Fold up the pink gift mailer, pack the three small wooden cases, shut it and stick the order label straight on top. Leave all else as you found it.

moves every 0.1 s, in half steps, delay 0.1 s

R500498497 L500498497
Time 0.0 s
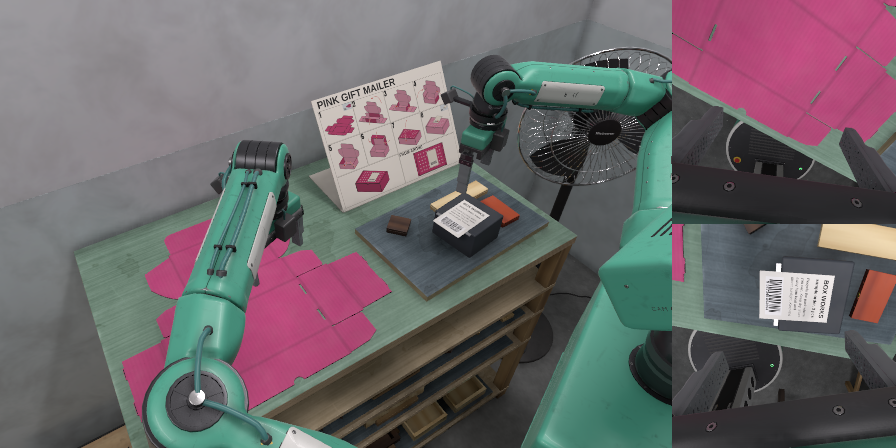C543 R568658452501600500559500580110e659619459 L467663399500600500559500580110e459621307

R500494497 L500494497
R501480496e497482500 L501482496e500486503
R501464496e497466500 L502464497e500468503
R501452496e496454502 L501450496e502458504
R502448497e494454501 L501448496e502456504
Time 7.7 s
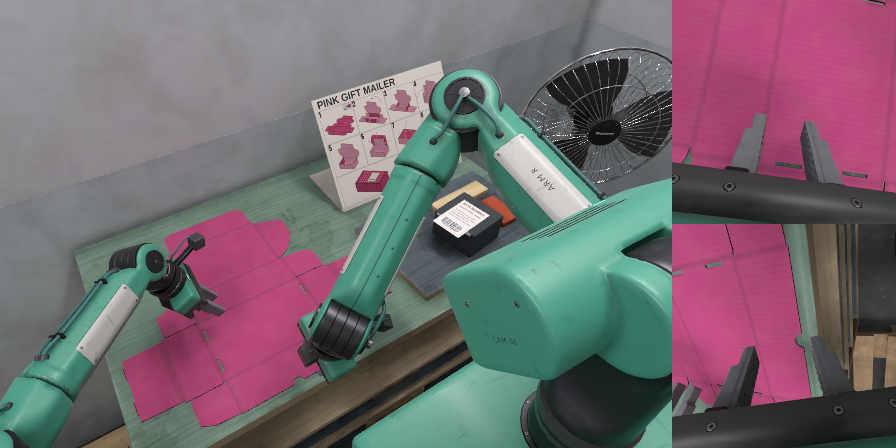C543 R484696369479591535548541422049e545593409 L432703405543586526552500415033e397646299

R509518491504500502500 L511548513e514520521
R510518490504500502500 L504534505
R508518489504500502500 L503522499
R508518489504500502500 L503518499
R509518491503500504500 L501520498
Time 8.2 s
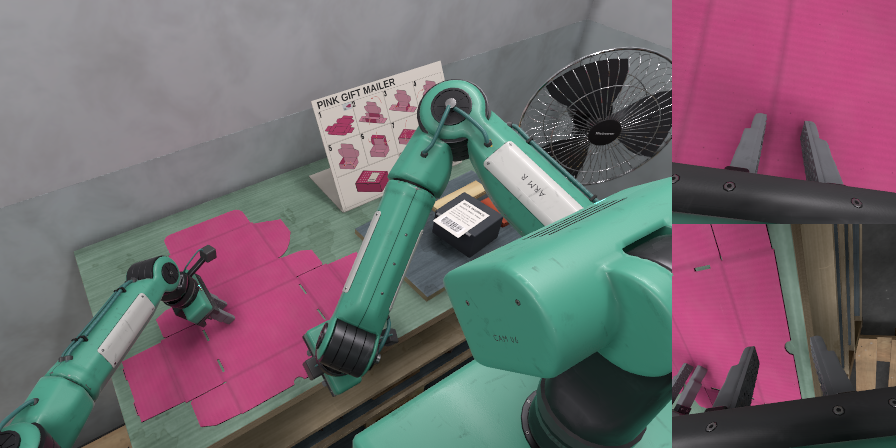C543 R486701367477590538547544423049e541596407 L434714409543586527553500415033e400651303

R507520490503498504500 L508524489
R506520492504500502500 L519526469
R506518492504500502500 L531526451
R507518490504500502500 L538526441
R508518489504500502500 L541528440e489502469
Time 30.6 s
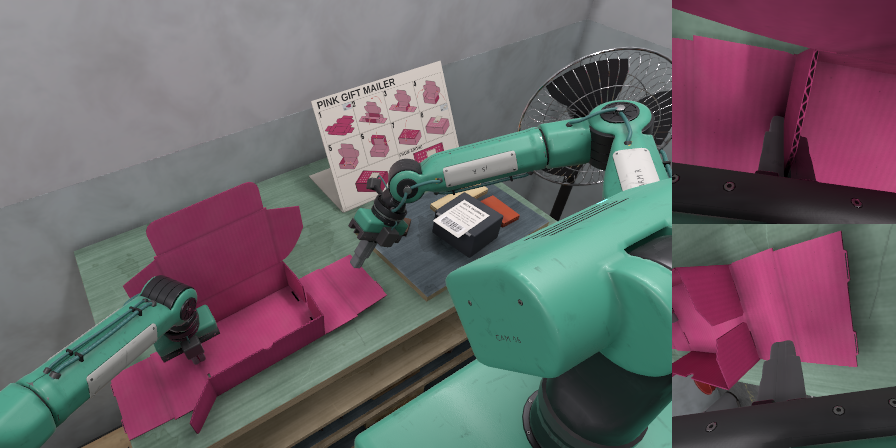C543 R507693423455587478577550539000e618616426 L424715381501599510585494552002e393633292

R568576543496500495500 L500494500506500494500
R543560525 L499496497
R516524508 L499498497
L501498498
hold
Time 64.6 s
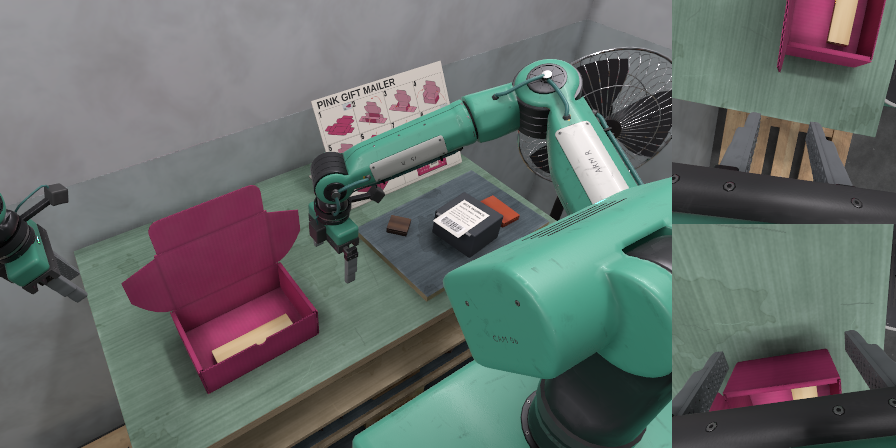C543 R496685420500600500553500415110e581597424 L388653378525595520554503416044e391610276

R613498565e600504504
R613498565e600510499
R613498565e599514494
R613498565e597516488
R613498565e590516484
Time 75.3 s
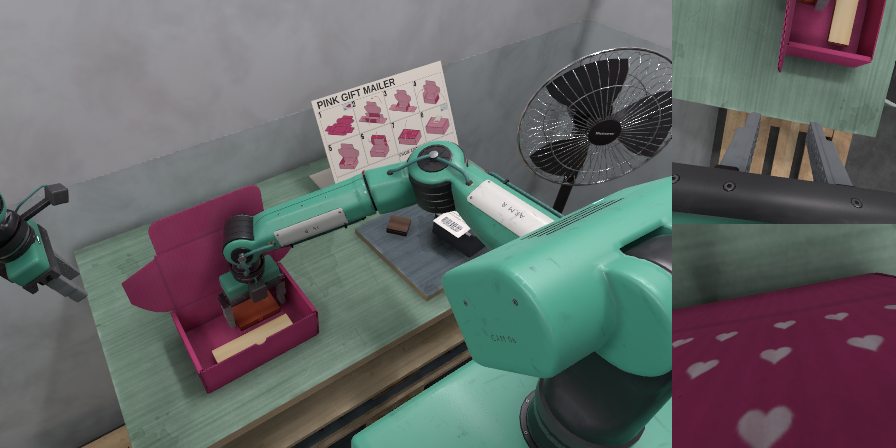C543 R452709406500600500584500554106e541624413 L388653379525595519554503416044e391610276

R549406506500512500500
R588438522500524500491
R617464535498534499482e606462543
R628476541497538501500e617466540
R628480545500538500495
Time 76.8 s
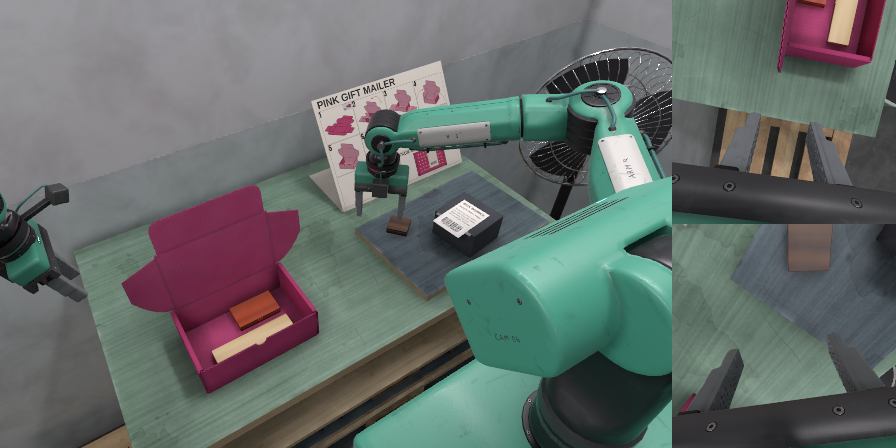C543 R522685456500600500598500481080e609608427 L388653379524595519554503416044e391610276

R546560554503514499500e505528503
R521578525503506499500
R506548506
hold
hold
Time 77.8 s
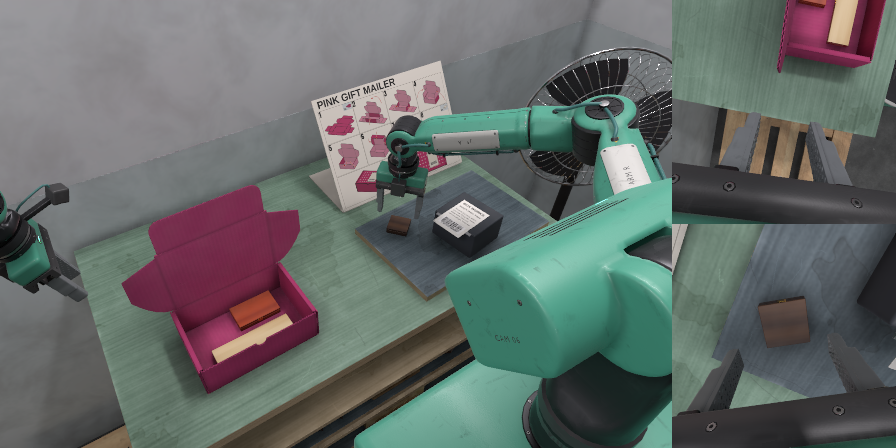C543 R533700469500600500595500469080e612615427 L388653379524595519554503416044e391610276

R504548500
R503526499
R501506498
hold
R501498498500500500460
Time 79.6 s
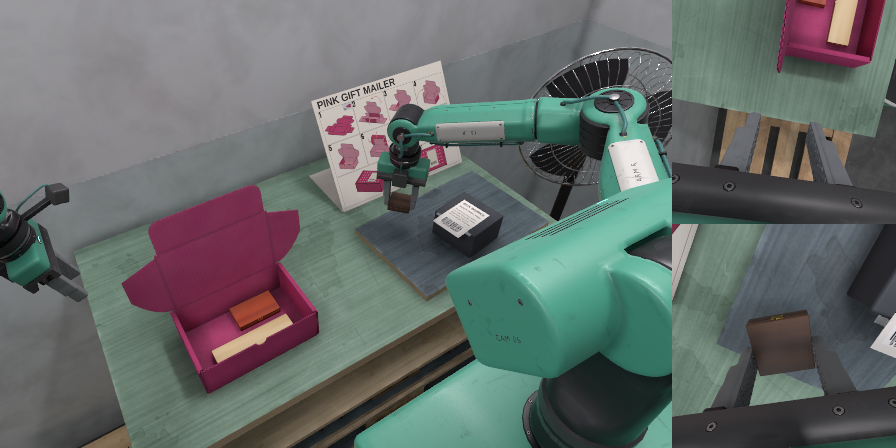C543 R532688467500600501596500471051e614611426 L388653378524595519554503416044e391610276

R434482406498462499500
R431494400500458500500e454490505
R433500396500458500500e448488504
R432498398500458500500
R432498398500458500500
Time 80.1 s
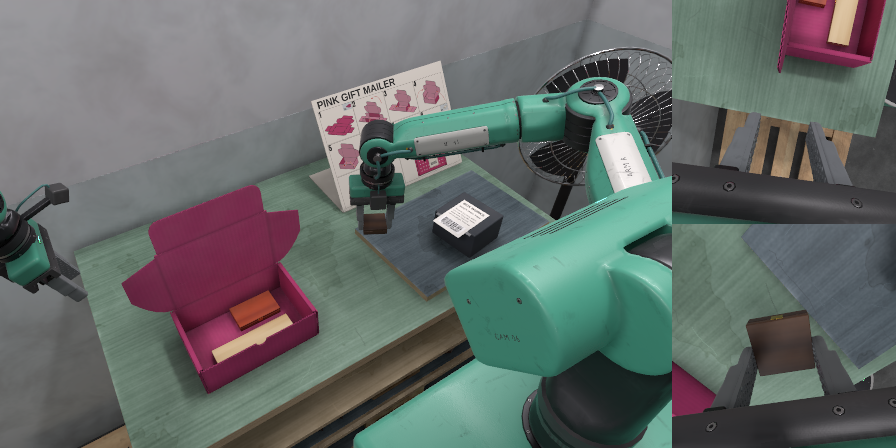C543 R514685441501600501600499508051e605606427 L388653379524595519554503416044e391610276

R428500401499458502500
R421502410497464501500e415500498
R411504421498474499500
R399506435500482500500
R392508447499488502500
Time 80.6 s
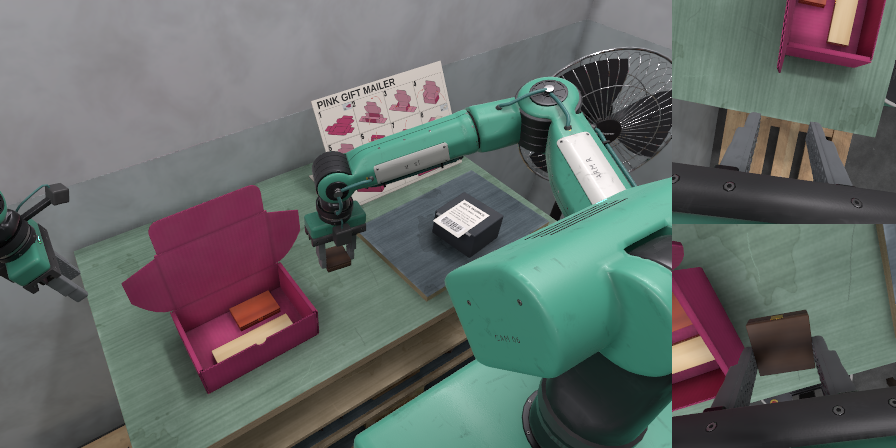C543 R492686417501600500592499539051e584605426 L388653379524595519554503416044e391610276

R391508453501492503500
R391508453502492501500e383516465
R389508452502492501500e385518457
R389510452501492503500e390522451
R390510455501492503500
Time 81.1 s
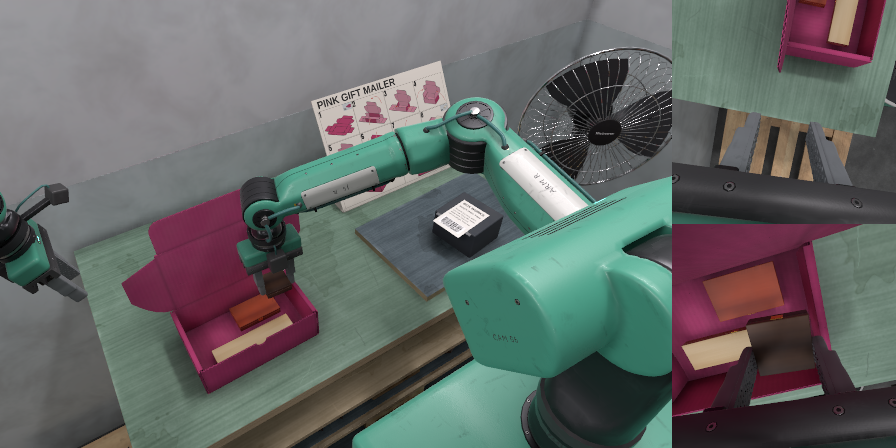C543 R461689404501600500588499547051e554610418 L388653379524595519554503416044e391610276

R390508455499492502500
R389508452499492502500
R398508457502492501500
R437504473
hold
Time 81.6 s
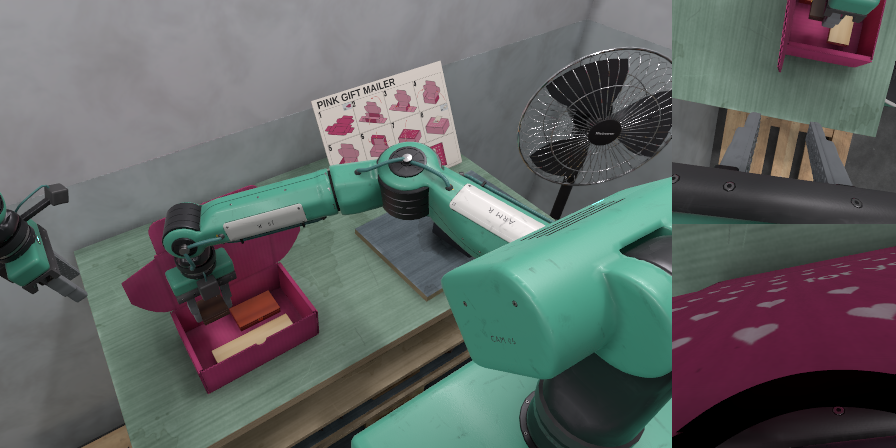C543 R432692392502600500584499554051e526618400 L387653378525595519554503416044e391610276

hold
hold
hold
R501498498
R499516502
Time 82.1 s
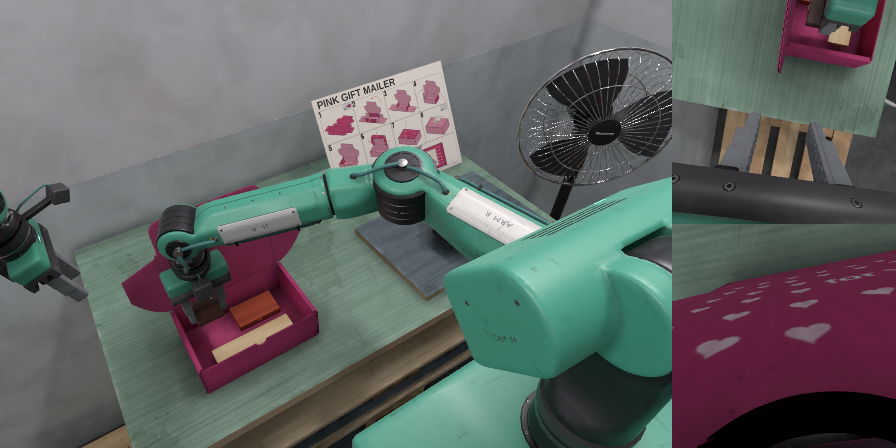C543 R432692392501600500585499553051e523619398 L388653379524595519554503416044e391610276

R500546509
R499568511
R501572507
R503564504
R502554501
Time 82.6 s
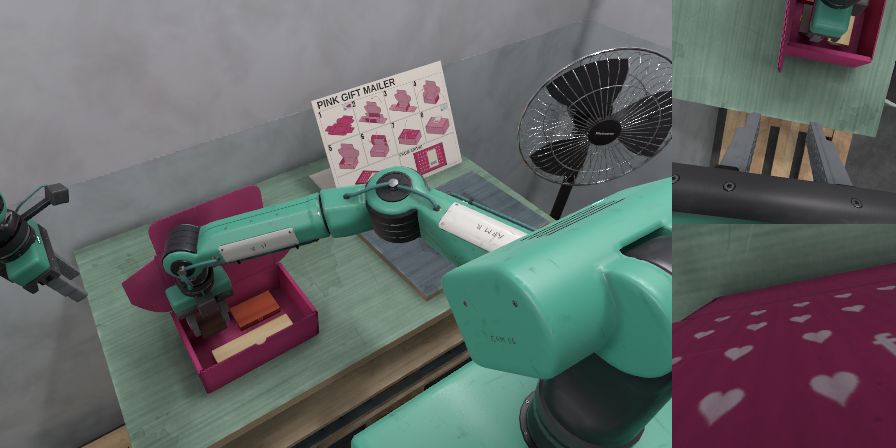C543 R431706394501600500585499553051e521627396 L388653379524595519554503416044e391610276

R503540499
R504524497
R503510499
R503504499
R504502500
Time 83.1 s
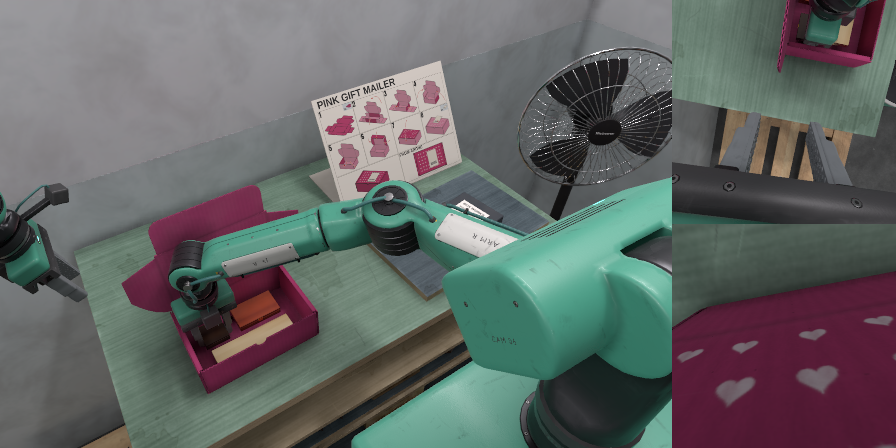C543 R431714394500600500585499553051e521633395 L388653378524595520554503416044e391610276

R504502500500500500500
hold
hold
R503498499500500500500
hold
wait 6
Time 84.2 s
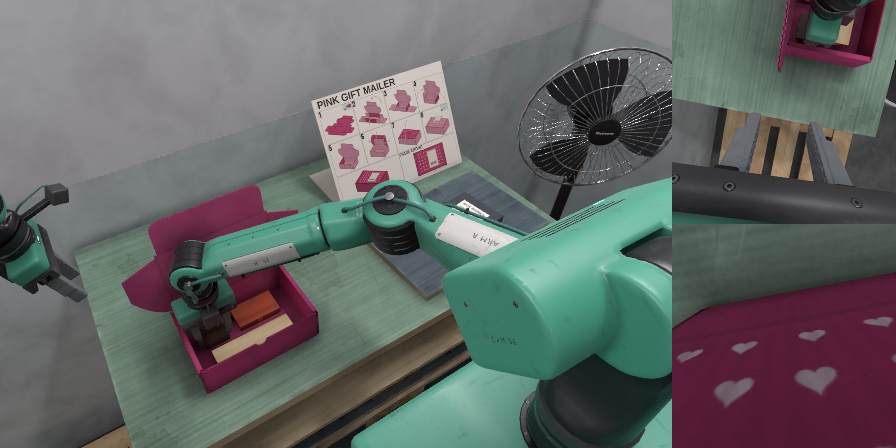C543 R430714394500600500585500553051e521633395 L388653379524595519554503416044e391610276

R503498499500500500512
hold
hold
hold
R505488498
R507450495
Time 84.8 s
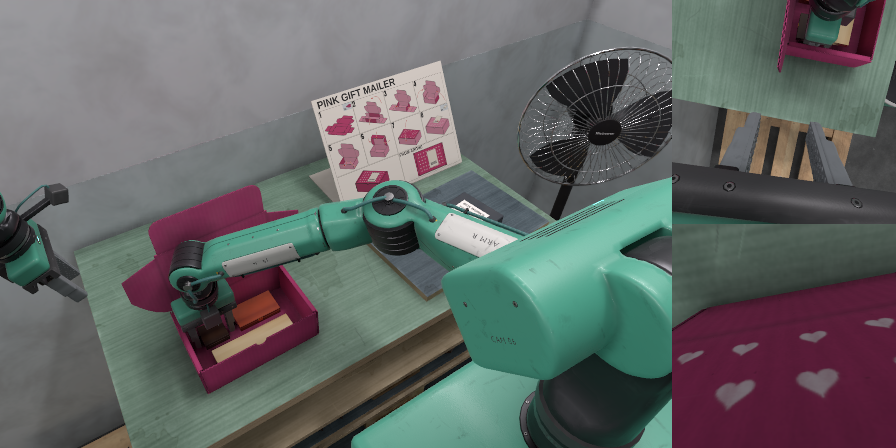C543 R430714394500600500585500553063e521633395 L388653379525595519554503416044e391610276

R510412494
R517394493500504500500
R532400499497514501494
R563420509493532505500
R594440523489550508494
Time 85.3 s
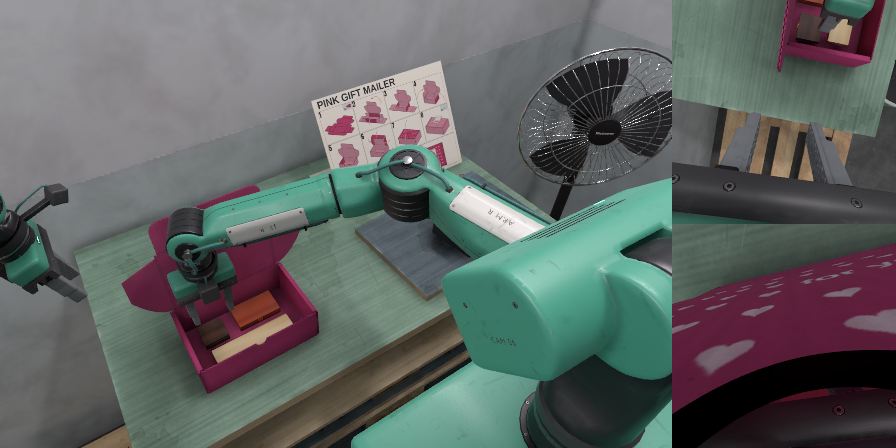C543 R435692393499600500588501547057e526620400 L388653378525595520554503416044e391610276

R611452530487558507500
R614456529487562507495e619462566
R612458528486562509500e622464556
R606460531484560509500e628476548
R595464539479558509500e624492539
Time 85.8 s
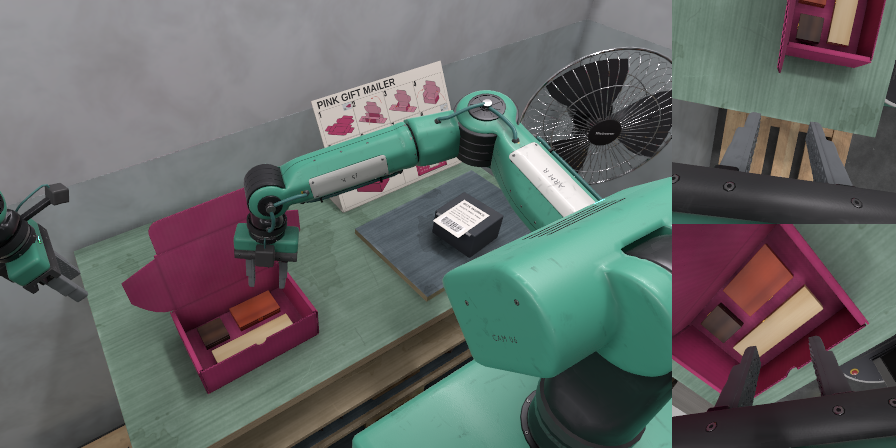C543 R464679401488599492599511494046e557607419 L388653379525595519554503416044e391610276

R582468546475558509500e616504530
R570470551469556511500e612514524
R562472554468552513497 L506498501
R558472556469550515500 L519500510
R553474558469550515500 L531504519
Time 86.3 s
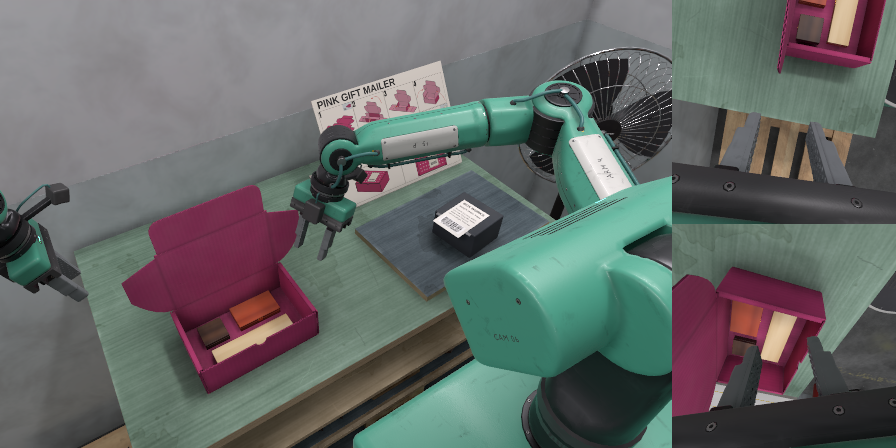C543 R483671414470593478581512442043e590608427 L388653379525595520554503416044e391610276

R538474570469550515500 L538506522500502500500
R513478582473544513500 L538506522
R468488590483528507500e473516504 L537506524
R439500581492510502500 L532504521
R451504544 L517502511
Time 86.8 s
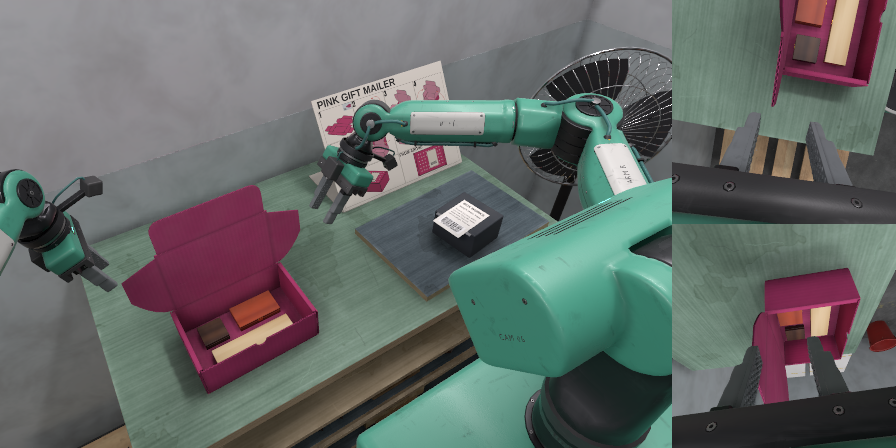C543 R485666435452583472554503416043e604614428 L398655386525595519554503416044e391611282

R484500512502500501500 L506500501
hold
R505496496
hold
hold
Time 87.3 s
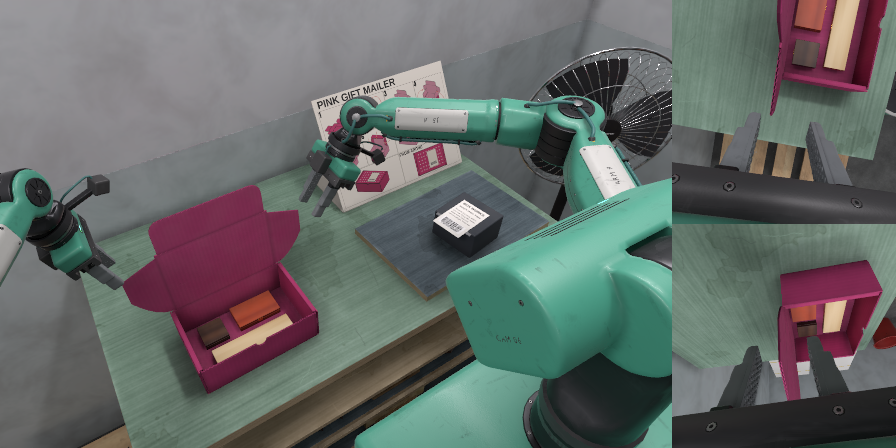C543 R481666439451583472553503416043e597615428 L399655386525595519554503416044e392611283

R500502500
R501500498 L503498499
hold
R501498498
hold
R501498498500500500497 L500498500500500500497
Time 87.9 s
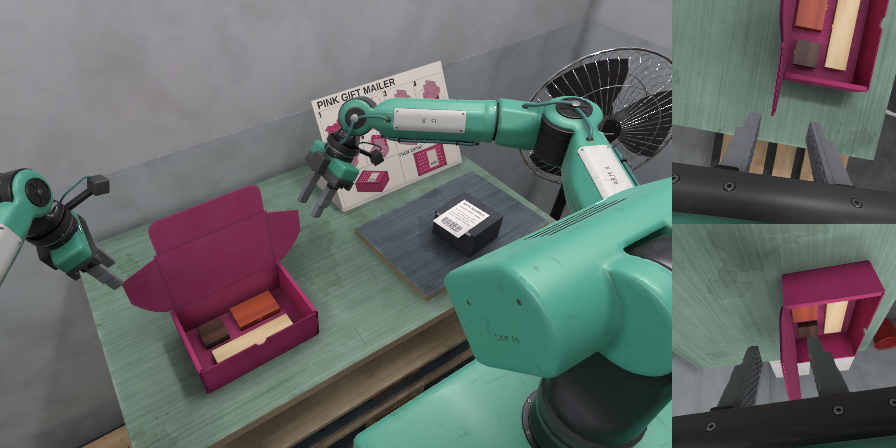C543 R480667439451583472554503416043e597615428 L399656387525595519554503416044e392611283

R492506494498502499500 L502510505498500499500
R476518490493502496494 L503528515495502497496e506506535
R468528488492502494500 L505542521491502495500e509510543
R470530488494502494497 L506546519493502496496e508512536
R478530486 L510542510e504518527
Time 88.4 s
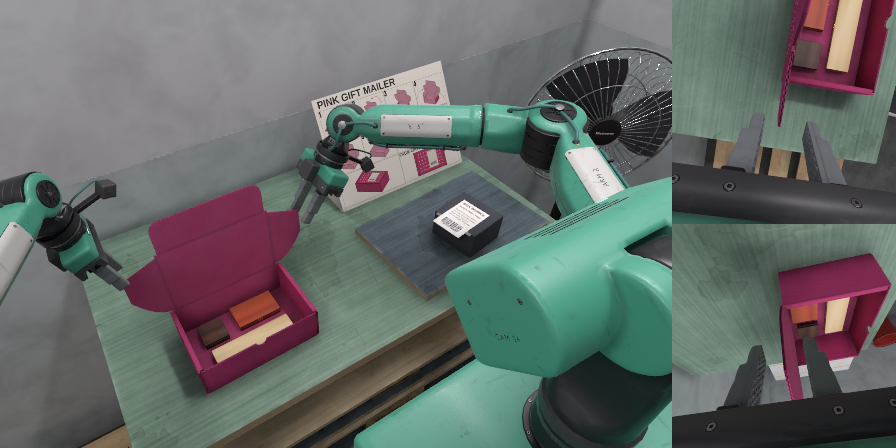C543 R475672437454583469552498415033e591617428 L399663390528595515553498415033e392612288

R482530483 L515536506e502518517
R489522487 L512526502500500500500
hold
L503500499
R503498499499500502467 L503498499500500500467
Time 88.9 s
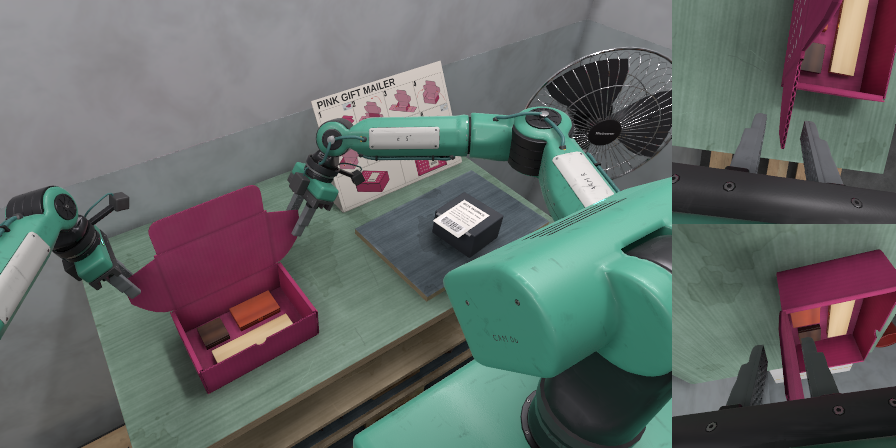C543 R471677435454583469552497415033e586620428 L401670392528595514552497415033e393615291

hold
R503498499500500500500
hold
hold
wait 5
R505498498 L505496496
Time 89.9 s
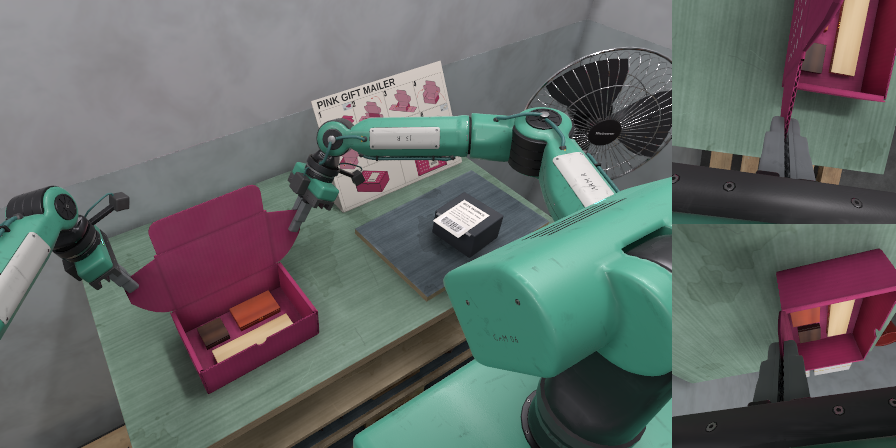C543 R471677435454583468552497415002e587620428 L401670392528595514552497415002e393615291

R506496497
R505496498
hold
hold
R507498490501522498500 L508496489499476502500
R513498480503546499500 L515496481499454502500
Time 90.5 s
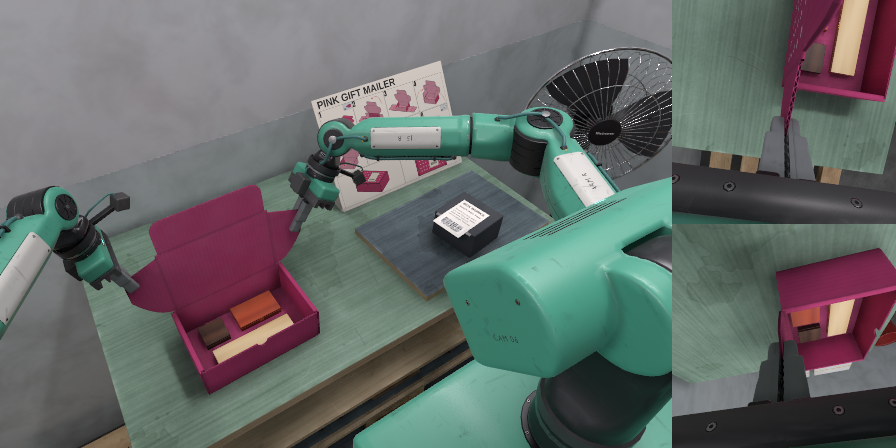C543 R471677435454583468552497415002e587620428 L402670392528595514552497415002e393615291

R515496472503556499500 L521494477501446503500
R510496473503556499500e514438491 L521494482501444503500e494486472
R504498475501556498500 L519496485499444502500e498484478
R502498474502554496500 L521498486500446500500e499486481
R501498473502554496500 L524500488500446500500
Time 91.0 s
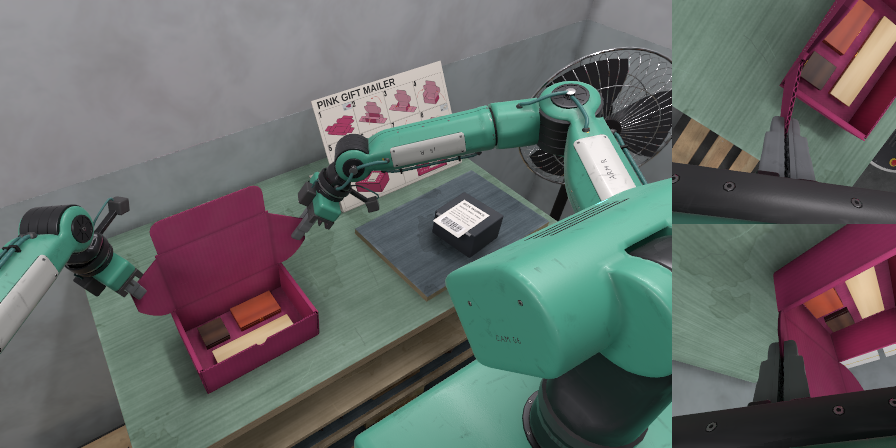C543 R473677429445583494507498400002e594606427 L406669387517595525586499449002e391612280

R499498472501556498500 L526498489500444500500
R496500473501556498500 L527498492500444500500
R494500477501556498500 L527498496500446500500
R492500477501556498500 L525498500500446500500e506482519
R489500478501556498500 L527498501500444500500e507480524
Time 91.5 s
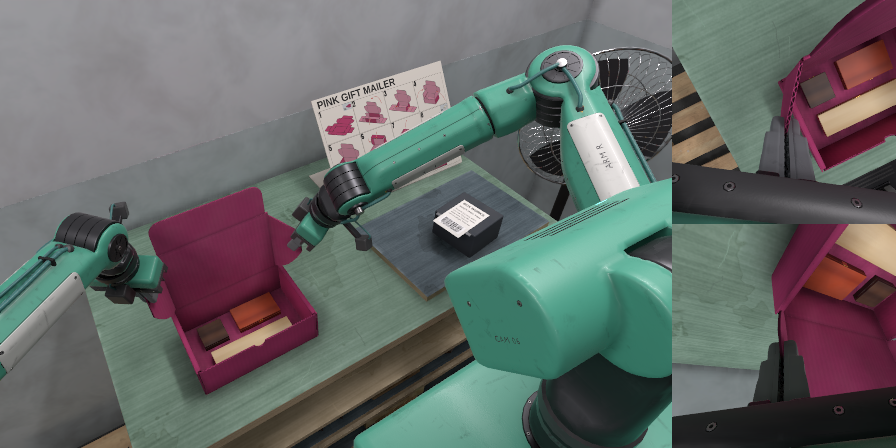C543 R472677422450583523457499410002e583590421 L412670385501595530600500498002e391609278

R486498479502556501500 L526498502502444501500e509480530
R486498479502556501500 L527498505502446501500
R484498483500554500500 L526496507500446500500
R486502484504550502500 L524500506504448502500
R498508483515532510500e444500477 L522508493516468508500
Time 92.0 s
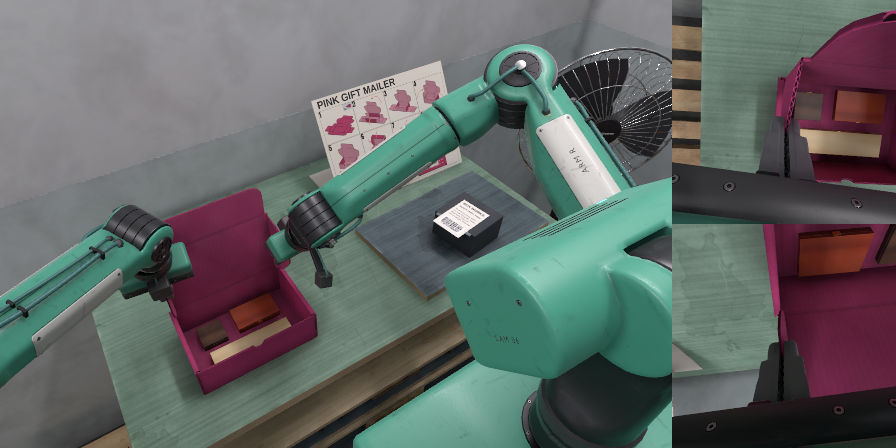C543 R468677417468583546418500443002e565588416 L419670386485595527588500547002e393604286

R511516479527512517500 L521514477528488515500
R517520477533502520500 L520520467534498518500
R516524479534500521500 L519522469534500521500e488522464
R516528483535498519500 L517526473533502522500e491528475
R518530487536494517500 L514530474532506524500e490538476
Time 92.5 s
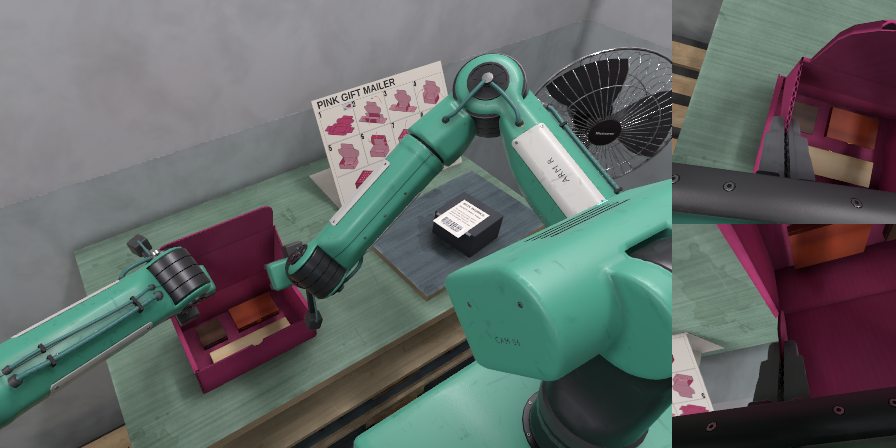C543 R469681411464564567411498454002e553589412 L423674381468583546581498559002e392607280

R519530490537490515500 L511530474532512526500
R518528492536488513500 L509528475528514524500
R513520493523492508500e467528489 L506516485517508516500
L504504493
hold
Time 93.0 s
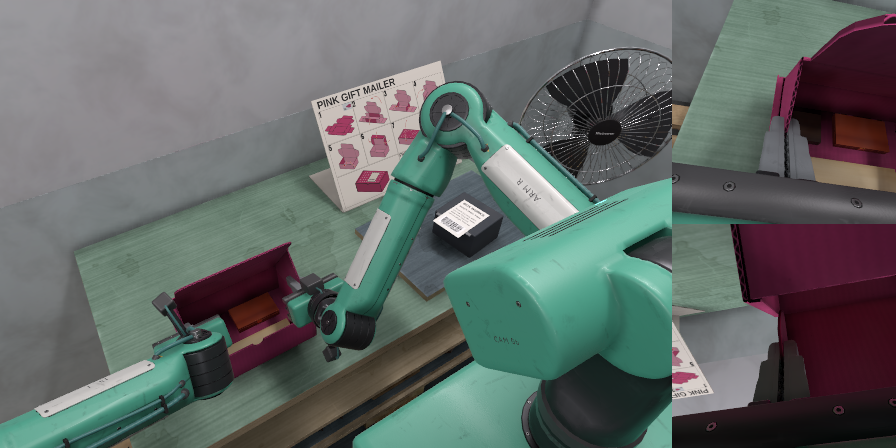C543 R472688409450536579416501446002e543597409 L426682376458560569586501551002e389617274

hold
L503498499498500499520
hold
hold
hold
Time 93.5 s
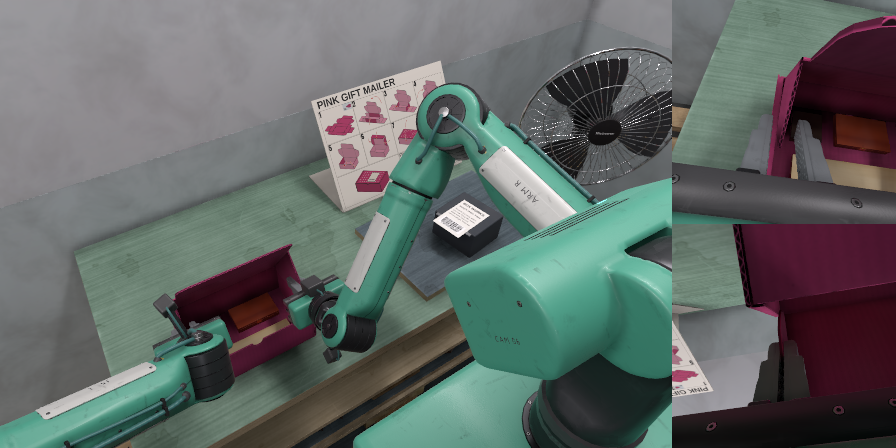C543 R472688408450535579416501446002e542597409 L426682376458560568586501551022e389617274

L508482481498502499500
L513456450494504499500
L493440433480508499500
L457440441462518498503e508452396
L442444464451528499509
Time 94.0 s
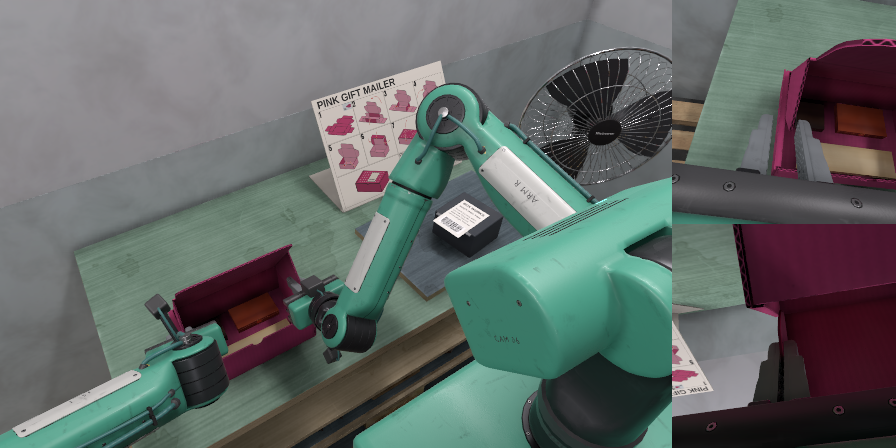C543 R472688408450535579416501446002e542597409 L426674367461565565587504548022e389614263

L454448489452538501500
L470450509458546502510
L482452520461550504500
L487454525462552507510
L490456527464552508500
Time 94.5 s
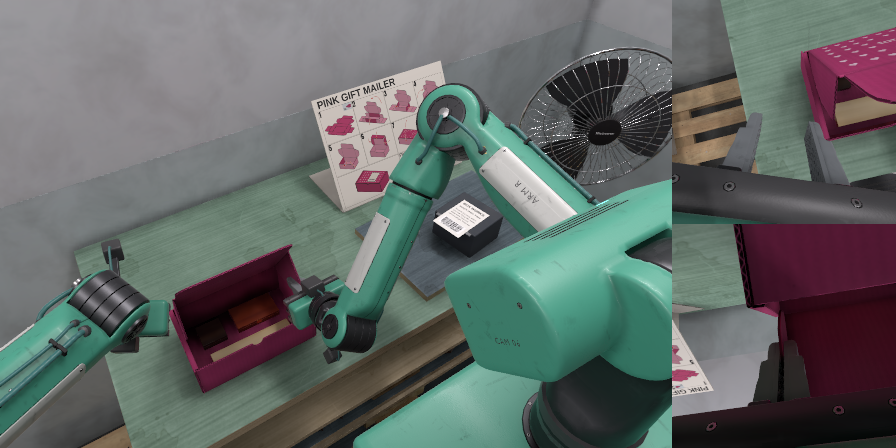C543 R472688408450535579416501446002e542597409 L414661364480587545598518509041e392602254

L494456528467552507509e511456560
L499458531467552507500
L508464536468554505510
L519472544469554504500
L538480556472556501510
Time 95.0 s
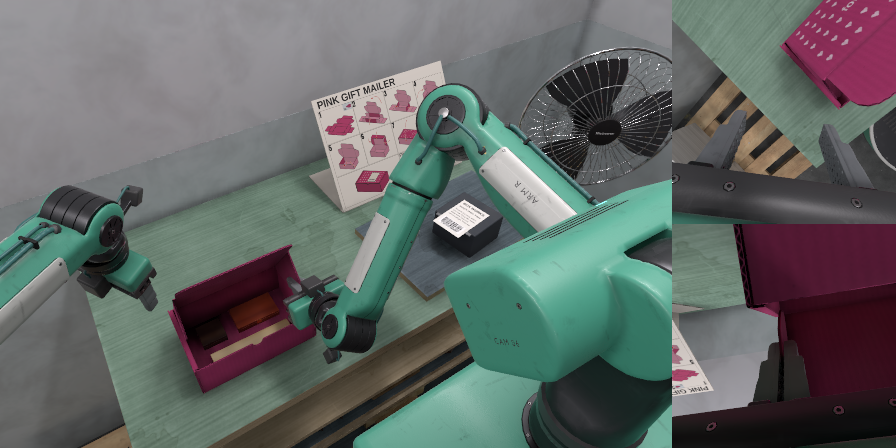C543 R472688408450535579416501446002e542598409 L413650373491597522588518456070e395592271

L563492572474556498500e534480623
L577506573480552496505e538488620
L579520560484542496500e534502602
L563532531490528497500e522512566
L545542497
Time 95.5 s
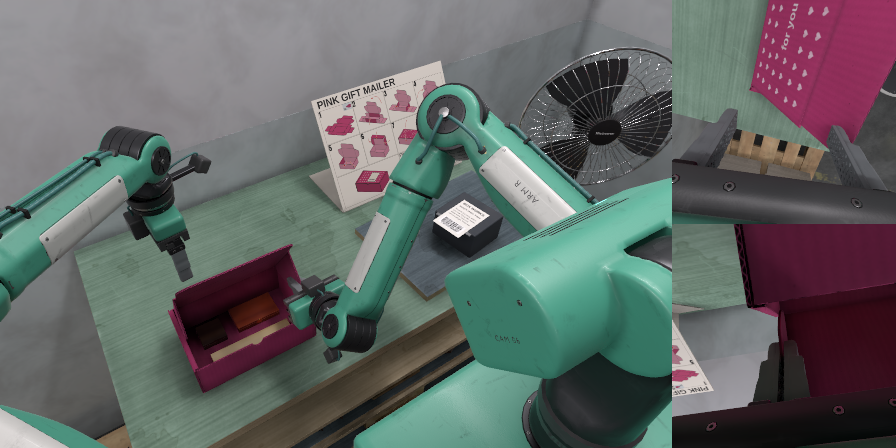C543 R472688409450535579416501446002e542597409 L428650390500600502557502418085e403588299

L530548473500502500500
L523552469
L516560479
L507566490e493524505
L503560499505500503480
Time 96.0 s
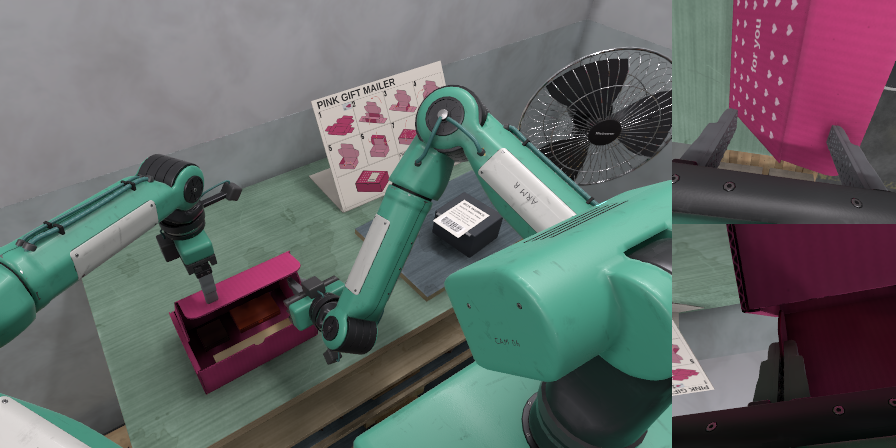C543 R472688409450534579416501446002e542598409 L436663386500600500552500414085e402593301

L501550503511500506500
L497536505517500511460
L494520511526498516475
L496510507525498513500
L499506502512500507500
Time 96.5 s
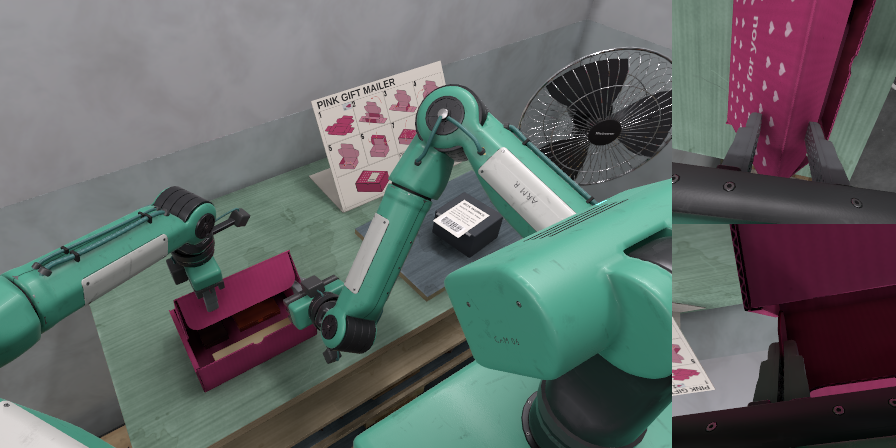C543 R472688409451535580415502447002e542598408 L436673387493599511551513415041e400595300

L499504502
hold
hold
hold
R501500498498498499520
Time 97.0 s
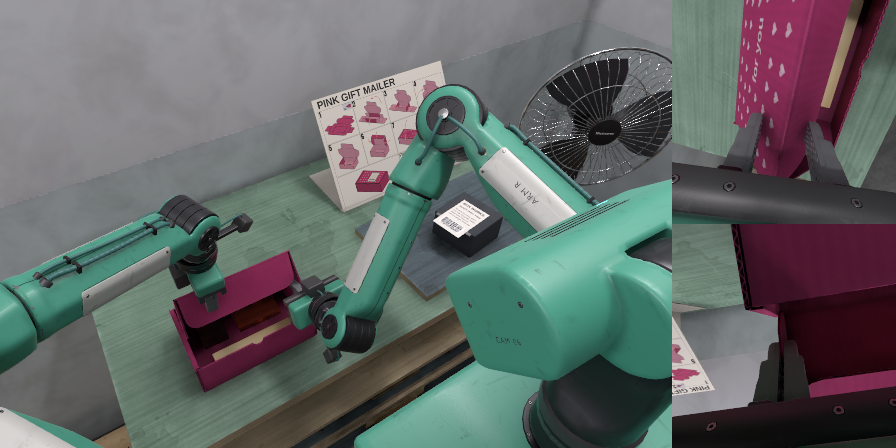C543 R472688409451535580415502447002e542598408 L435674388490598516551519416040e400595299

hold
R503498499
hold
R512490482
R531474446499502502500e493488492
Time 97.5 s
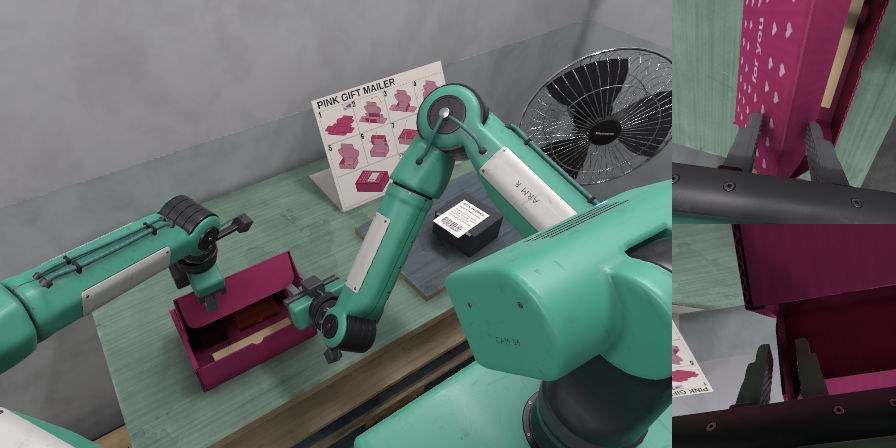C543 R473688408450536579416502446022e542598409 L435674388490598516551519416040e400595299

R556464446e508476498
R582462482e541466513
R598466525498504495509e573456525 L505508496506498506500
R606474552497506485500e592446527 L510520490518498512500
R601484561493512471525e607456530 L513528484529500518500
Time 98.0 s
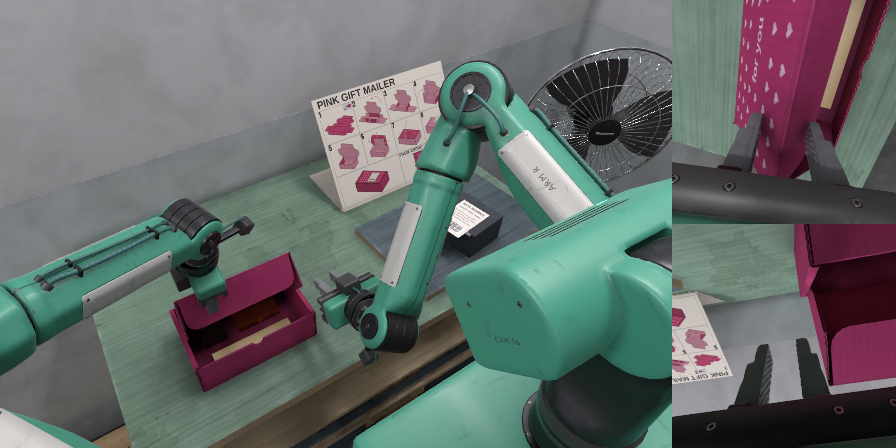C543 R491679404453538579415503448031e550590410 L436675387488597520550523417041e400595299

R592492556487518457500e606474527 L512532482533500520500
R585498552485522447506e601496531 L511532483531500519500e493512492
R580500550484522444500e593522534 L511532483531500519500e492520498
R579502551484522444500e575528529 L510534485531500519500e492532502
R578504549484522444500e558528522 L509536487532500517500e491542509
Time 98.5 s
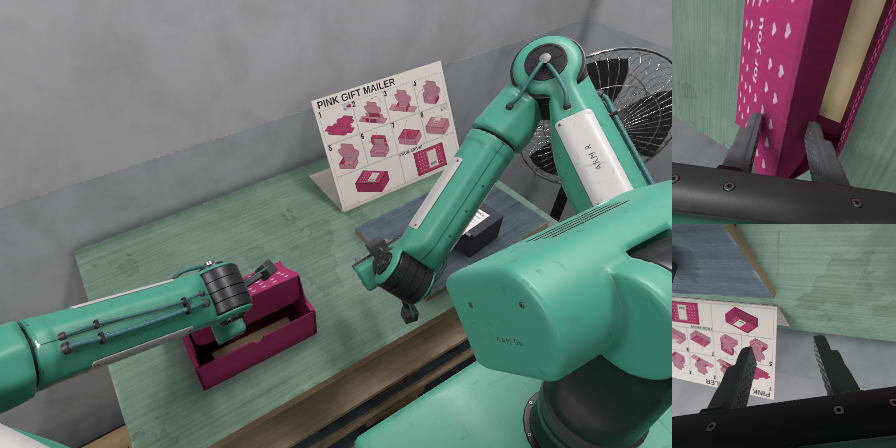C543 R515678419488561578416535460054e577585418 L439683383471584546543555428041e398598295

R578502549484522444500e535516512 L508526489516500508500
R578502549487522443500 L505510491492500494500
R578500549487520443500 L503496495474500484503
R579500547487520443500 L502492496467500480500
R579504547488522446500 L502492496467500480505
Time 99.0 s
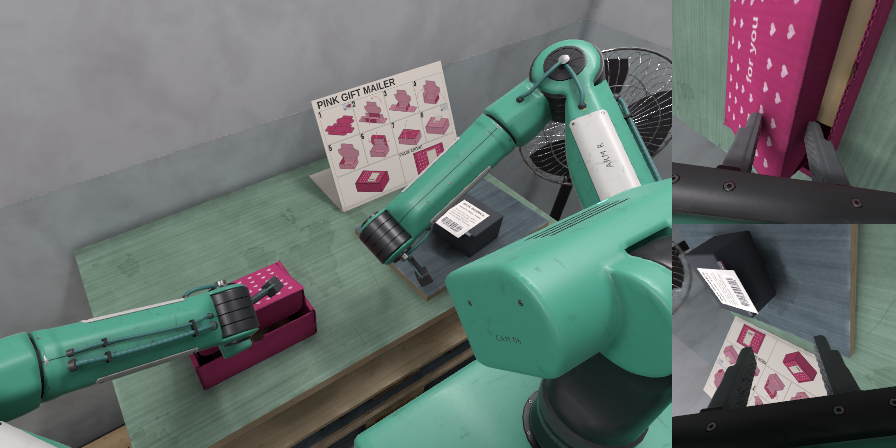C543 R536679433537564567437571467054e586588421 L440687381473585545544553427045e397601296

R578510549490520447500 L502492496467500480500
R574528548493516458500e485526508 L503492495467500480500
R564554546496510478500e495538513 L505494496469498481500
R546552533498504490500 L505494496469498481504
R522528514 L505494496467500480500
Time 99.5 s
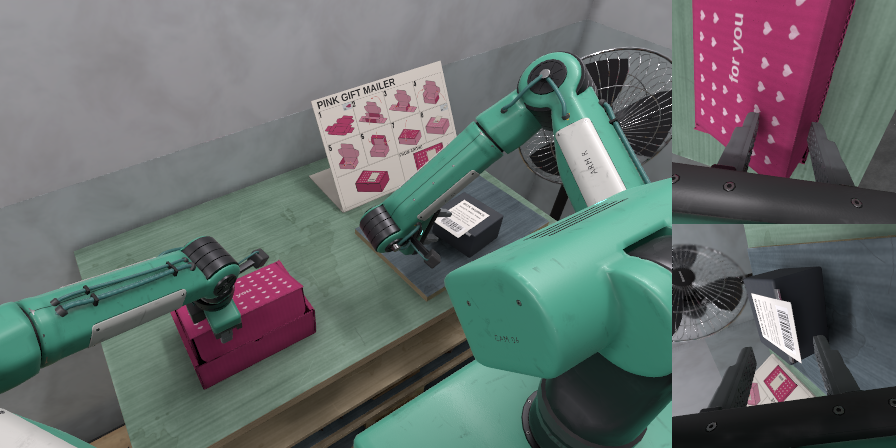C543 R555688446567550555461587468054e585593423 L441685380489598518551521417051e399596298

L503492495467500480500e508508527
L501492494469500481500e511510531
L503494495469500481505e510516532
L503496495469500481500
L506498494471500482503
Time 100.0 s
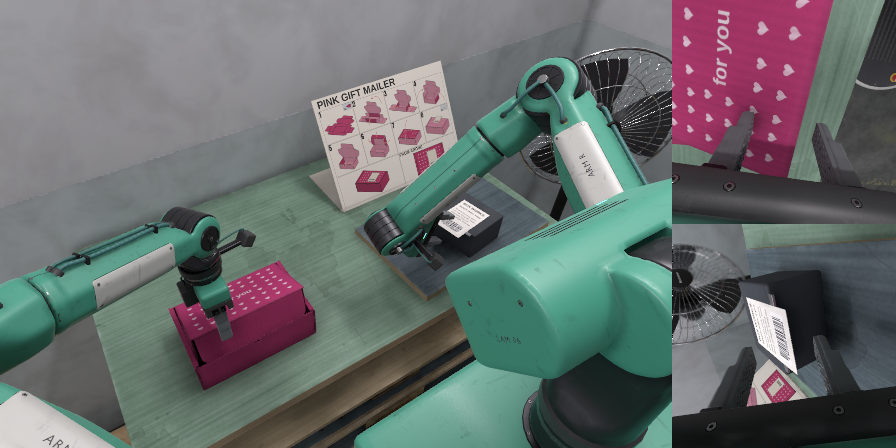C543 R556690447567550555462587468054e585596424 L441684379507599488551486415056e401598304

L507504490476500485500
L507512488491500495500
L505522487511500508500e496498491
L504530488526500516500e492490477
L504534488529500518500
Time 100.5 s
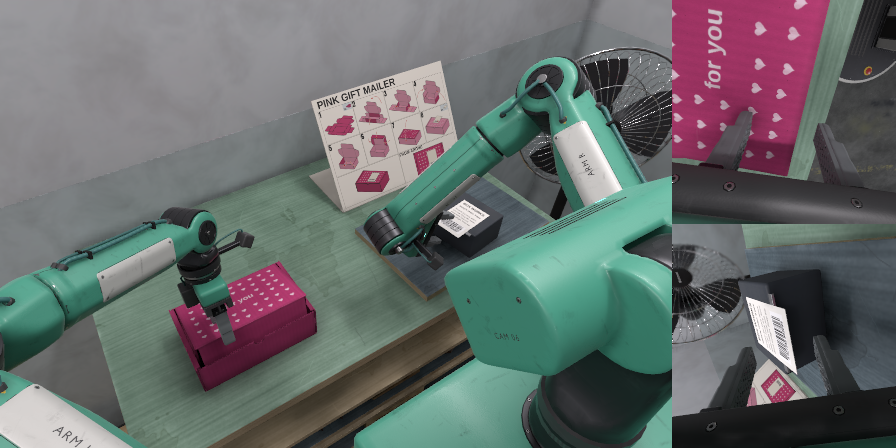C543 R556690447567550555462587468054e585596424 L442686378511598482551479416059e402601307

L505534491527500517500
L503530495524500515500
L502528496521500511500
L502526496519500510500
L502520496514500508500
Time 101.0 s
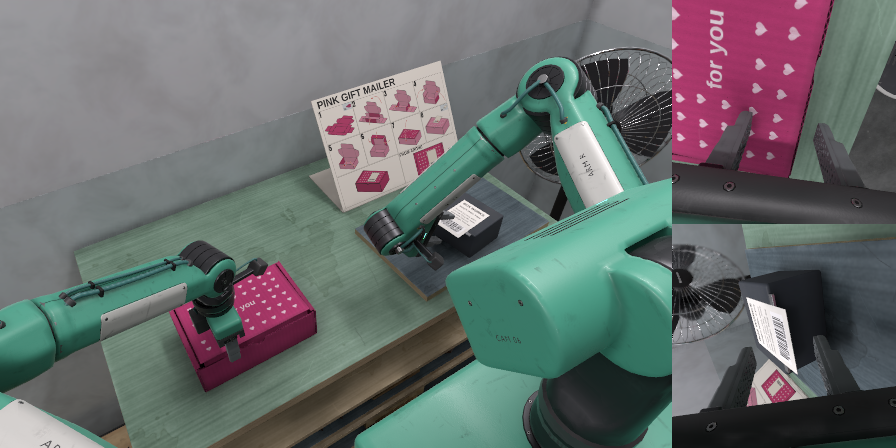C543 R556690447567550555462587468054e585596424 L443695376498600505552506415059e400600302

hold
L501484498e505486503
L501446498e505472491
L498420504497500501497e504466484
L490418510e506472489
